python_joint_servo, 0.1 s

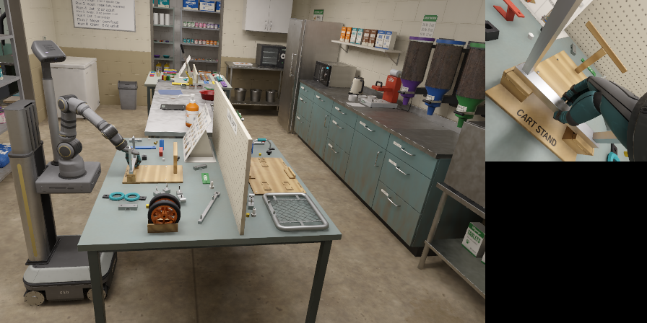R joints 13 1 -27 112 36 45 -63, 423 -190 62, -1 2 -100, 100 5 -1, 15, tips 13 24 105, 18 52 105, 3 51 105. Torso joints 417. Base. Camera 659 -1951 831, 18 91 -38, 98 -16 8
arm.servo_j([0.220, 0.010, -0.469, 1.957, 0.628, 0.793, -1.092])
arm.gripper.move(0.015)
arm.move_thumb(0.013, 0.024, 0.105)
arm.move_index(0.018, 0.052, 0.105)
arm.move_middle(0.003, 0.051, 0.105)
torso.move(0.417)
base.move(0.000, 0.000, 0.000)

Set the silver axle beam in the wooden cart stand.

arm.servo_j([0.222, 0.015, -0.470, 1.964, 0.639, 0.787, -1.106])
arm.gripper.move(0.000)
arm.move_thumb(0.013, 0.039, 0.101)
arm.move_index(0.018, 0.045, 0.103)
arm.move_middle(0.004, 0.043, 0.101)
